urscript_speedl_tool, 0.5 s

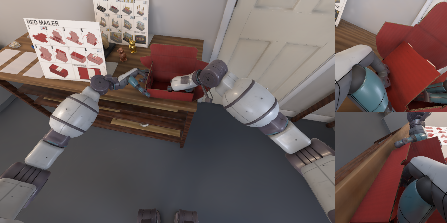R 65 545 495, 3 88 48, -99 -3 10, 49, tips 15 11 152, 20 105 154, 9 54 92. L -91 521 518, 89 43 -15, -22 10 -97, 85, tips 21 12 152, 30 -47 86, 7 -139 156. Base. Camera 1345, 0 84 54, 100 0 0

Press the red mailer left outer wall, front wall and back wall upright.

speedl(in_tool([-0.044, 0.016, -0.087, 0.02, -0.02, 0.01]), a=5) # right
rq_move(255) # right
set_thumb([0.004, 0.070, -0.011]) # right
set_index([0.008, -0.067, -0.010]) # right
set_middle([0.000, 0.000, -0.012]) # right
speedl(in_tool([0.000, 0.000, 0.000, 0.00, 0.00, 0.00]), a=5) # left
rq_move(105) # left
set_thumb([0.000, 0.000, 0.000]) # left
set_index([0.000, 0.000, 0.000]) # left
set_middle([0.000, 0.000, 0.000]) # left
set_base([0.000, 0.000, 0.000])
